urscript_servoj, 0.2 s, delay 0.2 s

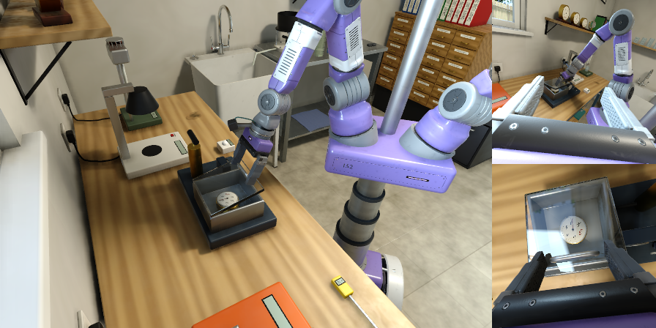R joints -30 21 -73 137 75 1 115, 321 -423 174, 27 -30 -91, -74 -67 0, 94. L joints 24 15 13 102 56 95 66, 383 109 484, -16 -99 -7, -98 15 9, 94. Torso joints 346. Camera 990 -216 739, -76 -23 -61, -29 96 1
servoj([-0.5299, 0.3660, -1.2796, 2.3853, 1.3144, 0.0124, 2.0010]) # right
rq_move(0) # right
servoj([0.4214, 0.2643, 0.2264, 1.7812, 0.9790, 1.6654, 1.1570]) # left
rq_move(0) # left
set_torso([0.346])

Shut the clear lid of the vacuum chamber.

servoj([-0.0617, 0.2731, -0.7568, 2.4016, 1.0423, -0.1733, 2.2244]) # right
servoj([0.4220, 0.2655, 0.2261, 1.7799, 0.9788, 1.6669, 1.1568]) # left
